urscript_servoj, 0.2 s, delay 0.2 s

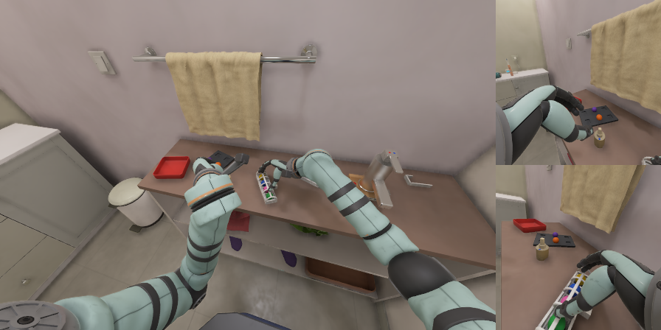R joints 61 14 -33 76 77 -69 41, 570 94 58, -25 49 -84, 84 55 6, 74, tips 12 -4 104, 18 82 105, 4 83 105. L joints 34 0 -17 141 7 -147 134, 469 212 194, 71 -6 -70, -23 -96 -16, 30, tips 12 -18 104, 18 -60 105, 3 -60 105. Torso joints 181. Base. Camera 187 25 520, 67 23 -71, 27 -96 -6
servoj([1.0629, 0.2518, -0.5846, 1.3313, 1.3402, -1.2062, 0.7122]) # right
rq_move(20) # right
set_thumb([0.012, -0.004, 0.104]) # right
set_index([0.018, 0.082, 0.105]) # right
set_middle([0.004, 0.083, 0.105]) # right
servoj([0.5909, 0.0009, -0.2935, 2.4576, 0.1306, -2.5673, 2.3328]) # left
rq_move(162) # left
set_thumb([0.012, -0.018, 0.104]) # left
set_index([0.018, -0.060, 0.105]) # left
set_middle([0.003, -0.060, 0.105]) # left
set_torso([0.181])
set_base([0.000, 0.000, 0.0000])

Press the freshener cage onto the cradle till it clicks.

servoj([1.0504, 0.2425, -0.5873, 1.3058, 1.3325, -1.1804, 0.6774]) # right
set_thumb([0.013, -0.004, 0.104]) # right
set_index([0.018, 0.081, 0.105]) # right
servoj([0.5907, 0.0023, -0.2921, 2.4551, 0.1318, -2.5649, 2.3333]) # left
rq_move(163) # left
set_middle([0.003, -0.061, 0.105]) # left
set_base([0.000, 0.000, 0.0004])
